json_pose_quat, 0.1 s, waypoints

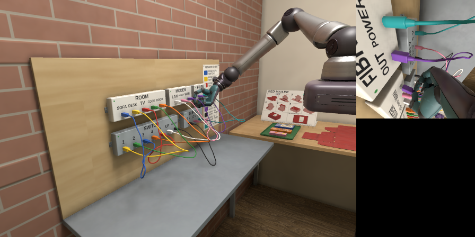R 640 27 1122, 56 83 0, 0 0 -100, 0, tips 18 36 106, 19 53 108, 6 43 71, -10 40 63, -21 40 57. Base. Camera 56 868 1278, 61 -75 -24, -78 -62 -4
{"arm": {"position": [0.640, 0.027, 1.122], "rotation": [0.676, -0.676, 0.208, -0.205], "gripper": 0.000, "thumb": [0.018, 0.036, 0.106], "index": [0.019, 0.053, 0.108], "middle": [0.006, 0.043, 0.071], "ring": [-0.010, 0.040, 0.063], "little": [-0.021, 0.040, 0.057]}, "base": [0.000, 0.000, 0.000]}

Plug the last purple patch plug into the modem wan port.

{"arm": {"position": [0.650, 0.026, 1.123], "thumb": [0.018, 0.043, 0.102], "index": [0.021, 0.045, 0.103], "middle": [0.006, 0.044, 0.067], "ring": [-0.010, 0.040, 0.061], "little": [-0.021, 0.040, 0.054]}}
